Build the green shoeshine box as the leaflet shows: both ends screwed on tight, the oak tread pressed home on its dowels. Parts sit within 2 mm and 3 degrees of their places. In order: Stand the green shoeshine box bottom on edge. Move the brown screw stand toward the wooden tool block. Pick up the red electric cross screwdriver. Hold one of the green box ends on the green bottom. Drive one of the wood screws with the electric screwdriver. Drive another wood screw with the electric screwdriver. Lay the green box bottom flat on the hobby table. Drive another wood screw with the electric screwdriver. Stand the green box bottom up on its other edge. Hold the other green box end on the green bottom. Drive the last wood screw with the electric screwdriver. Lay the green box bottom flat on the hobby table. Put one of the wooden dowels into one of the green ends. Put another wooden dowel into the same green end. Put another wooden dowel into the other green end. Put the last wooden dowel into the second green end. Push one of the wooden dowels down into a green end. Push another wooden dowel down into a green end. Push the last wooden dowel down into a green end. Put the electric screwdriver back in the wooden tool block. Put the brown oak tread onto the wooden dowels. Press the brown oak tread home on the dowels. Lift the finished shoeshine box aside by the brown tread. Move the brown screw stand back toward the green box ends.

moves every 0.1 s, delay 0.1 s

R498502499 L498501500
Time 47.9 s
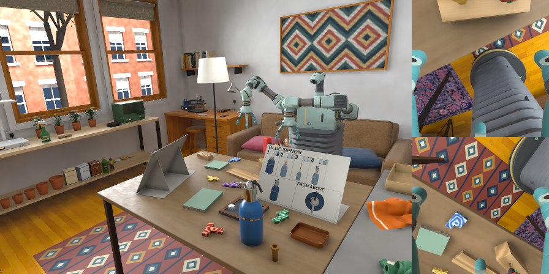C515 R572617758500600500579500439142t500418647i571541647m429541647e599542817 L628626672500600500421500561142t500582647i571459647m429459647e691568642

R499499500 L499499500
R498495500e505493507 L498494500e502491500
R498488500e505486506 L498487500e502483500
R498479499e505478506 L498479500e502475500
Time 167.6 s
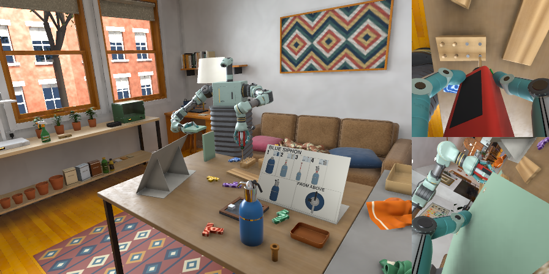C515 R476621757579500439500600500008t500479645i504506645m495506642e425613860 L553633689499600499486499401040t500526646i526485645m476486645e604564732

Lt501469483i449522454
hold
L500505498
hold
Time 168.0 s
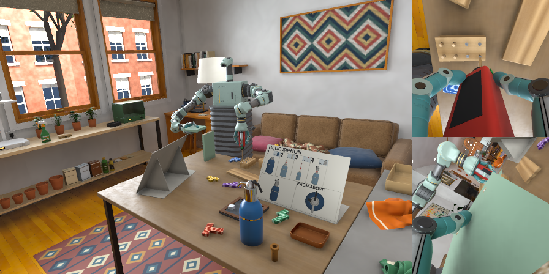C515 R476621757579500439500600500008t500479645i504506645m495506642e425613860 L553634689499600499486499401040t500526645i526485645m476486645e604565732

hold
hold
L500504498
L500503498
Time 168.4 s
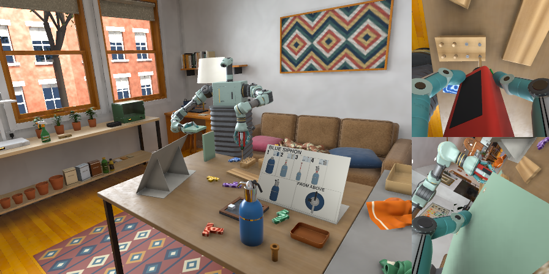C515 R476621757579500439500600500008t500479645i504506645m495506642e425613860 L553634689499600499486499401041t500526645i526485645m476486645e604565732

L500501498
L500498498
L500494498
L499489498
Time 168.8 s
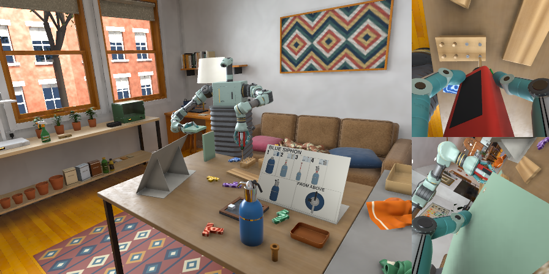C515 R476621757579500439500600500008t500479645i504506645m495506642e425613860 L553634689499600500486500401041t500526645i526485645m476486645e604564732

L499485498
L499483498
L499482498
L499483498
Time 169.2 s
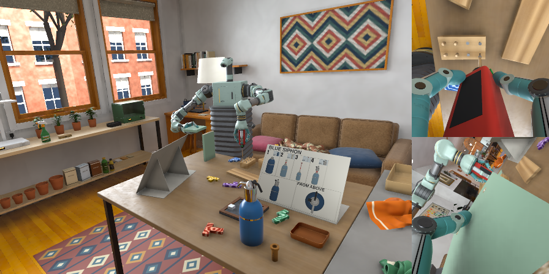C515 R476621757579500439500600500008t500479645i504506645m495506642e425613860 L553629689499600500486499401041t500526645i526485645m476486645e605561732

L499485498
L499489498
L499494499
L499497498
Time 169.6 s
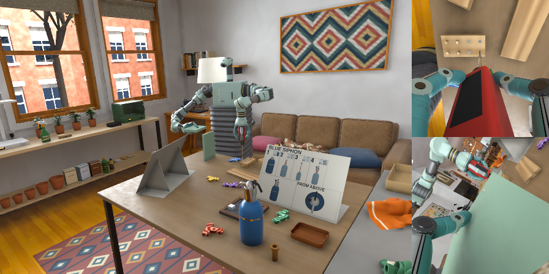C515 R476621757579500439500600500008t500479645i504506645m495506642e425613860 L553624689499600500486500401041t500526645i526485645m476486645e605559732

hold
hold
hold
L499495498
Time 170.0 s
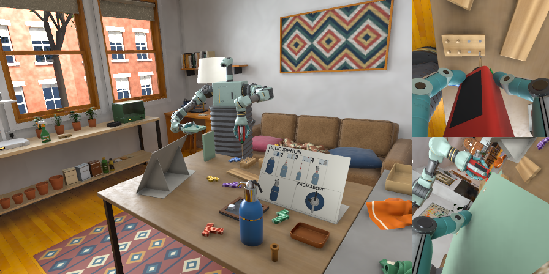C515 R476621757579500439500600500008t500479645i504506645m495506642e425613860 L553624689499600500486500401041t500526645i526485645m476486645e605558732

L498488500
L491479508
L483472519
L473467531
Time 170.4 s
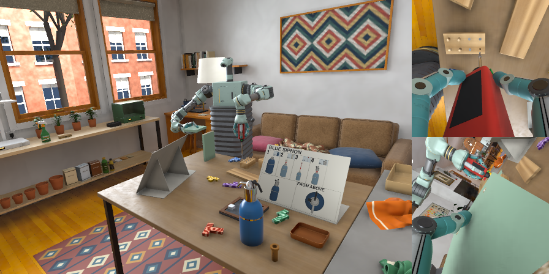C515 R476621757579500439500600500008t500479645i504506645m495506642e425613860 L551618691499600500486500401041t500526645i526485645m476486645e605555732

Ri461471445 L467464539
L463464543
L463464544
L462465544
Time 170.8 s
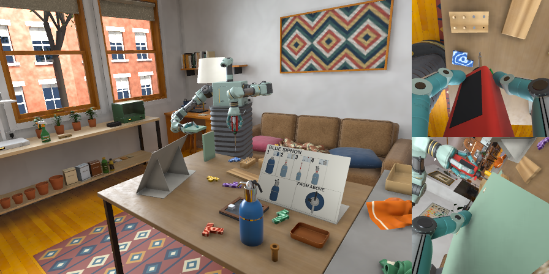C515 R476621757579500439500600500008t500479645i504506645m495506642e425613860 L540606705499600499486499401040t500526645i526485645m476486645e602548733

L463465544
L463465545
L463464545t501469484i448522453m551521455
L463464545
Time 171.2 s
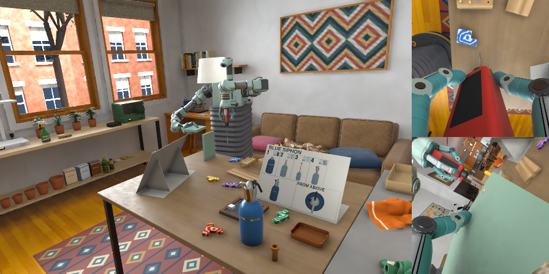C515 R476621757579500439500600500008t500479645i504506645m495506642e425613860 L527594720499600499486499401040t500526646i526485645m476486645e594541734

L463464544
L463464544t501470484i449521454m550520456
L463465544500499500500
L463465545
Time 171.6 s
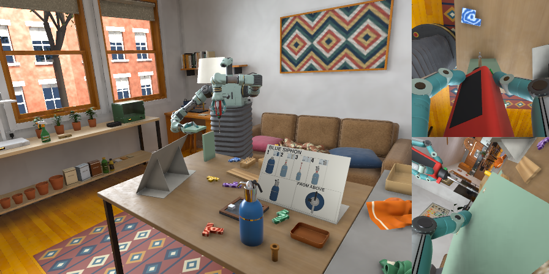C515 R476621757579500439500600500008t500479645i504506645m495506642e425613860 L515582734499600499487499401041t500526646i526484645m476486645e583533737

L464465544
L469470537
L476476529
L485486516
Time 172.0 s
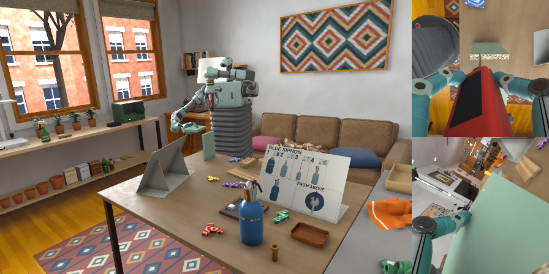C515 R476621757579500439500600500008t500479645i504506645m495506642e425613860 L504572748499600499487499401041t500526646i526484645m476486645e572526742

hold
hold
L500500498
hold
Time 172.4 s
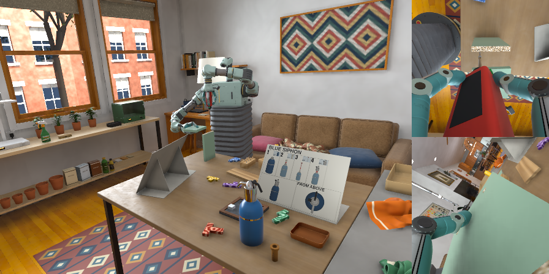C515 R476621757579500439500600500008t500479645i504506645m495506642e425613860 L502570750499600499487499401041t500526646i526484645m476486645e570525743

hold
hold
hold
L501500498
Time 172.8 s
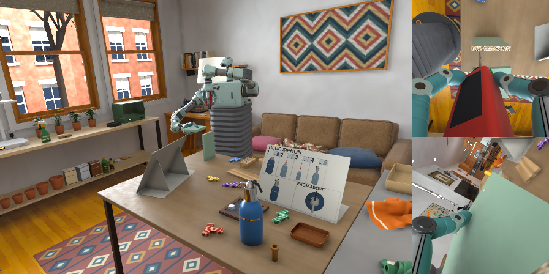C515 R476621757579500439500600500008t500479645i504506645m495506642e425613860 L502570750499600499487499401041t500526646i526484645m476486645e570525743

L501500498
hold
hold
R505501495500500501500i462470446
R511501491499500502500 L500499499
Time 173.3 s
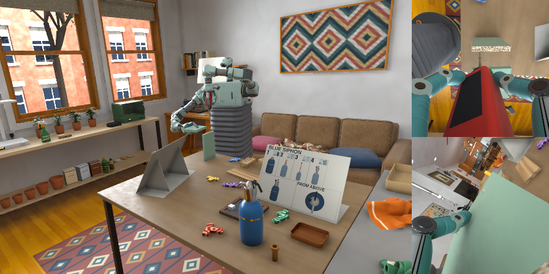C515 R476621757579500439500600500008t500479645i504506645m495506642e425613860 L502570750499600499487499401041t500526646i526484645m476486645e570525743

R521501485499501504500
R526502481499501505500 L500500499
R526502481 L500500499
R523502483
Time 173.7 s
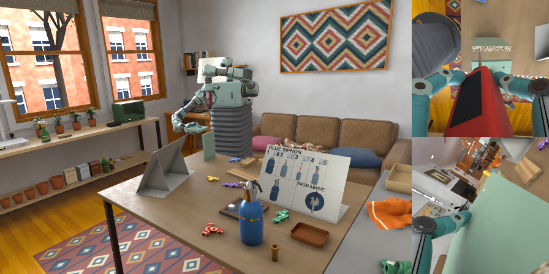C515 R483621752579503438496600499008t500479645i504506645m495506642e427614855 L502570750499600499487499401041t500526646i526484645m476486645e570525743

R518502484
R517502486 L499500500
R514502487
R511502490
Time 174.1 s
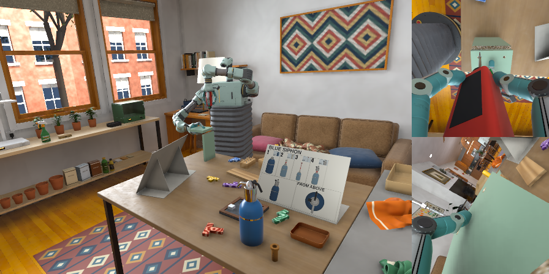C515 R489621748579503438495600499008t500479645i504506645m495506642e429615851 L502570750499600499487499401041t500526646i526484645m476486645e570525743

R506502493 L500500499500499500500
R503502496
hold
hold
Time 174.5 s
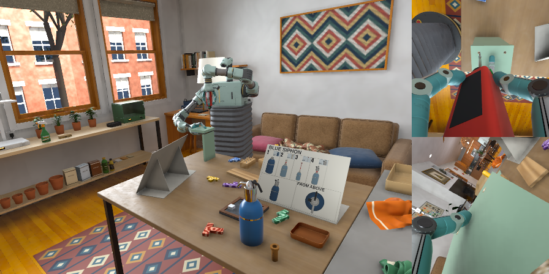C515 R491621747578503438495600499008t500479645i504506645m495506642e430615849 L502570751499600499488499401041t500526646i526484645m476486645e570525743

hold
hold
hold
R501502498
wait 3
R501504497501501501500
R501505496
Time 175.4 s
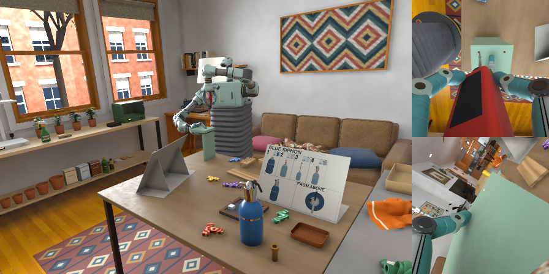C515 R491622747578503438495600499008t500479645i504506645m495506642e430615849 L502570751499600499488499401041t500526646i526484645m476486645e570525743

R502506494502500502500
R502506494502500502500
R501505495e495494501
Re495496504
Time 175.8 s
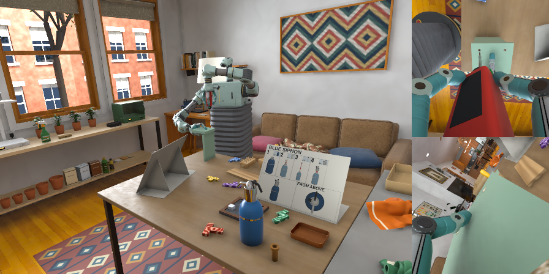C515 R492623745578506438493600501008t500479645i504506645m495506642e430615848 L502570751499600499488499401041t500526646i526484645m476486645e570525743

hold
hold
hold
hold
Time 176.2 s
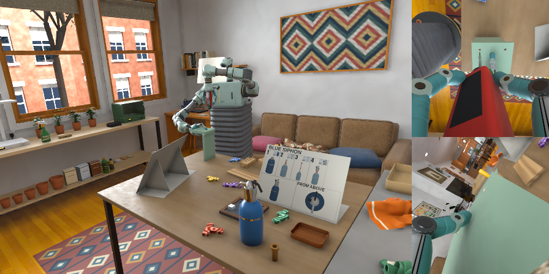C515 R492623745578506438493600501008t500479645i504506645m495506642e430614848 L502570751499600499488499401041t500526646i526484645m476486645e570525743

R500502498
R500503499
R500504499
R500505499
R499505498501500502500
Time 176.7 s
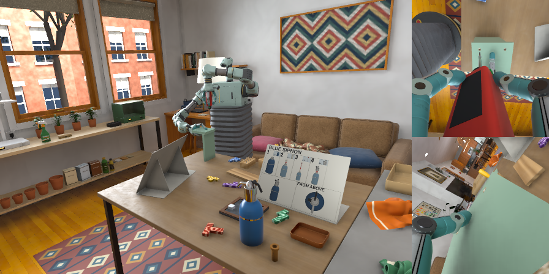C515 R492624745578506438493600501008t500479645i504506645m495506642e430615848 L502570751499600499488499401041t500526646i526484645m476486645e570525743

R499506498502500503500
R499507498503500504500
R499509499504500505500
R499509499504500505500
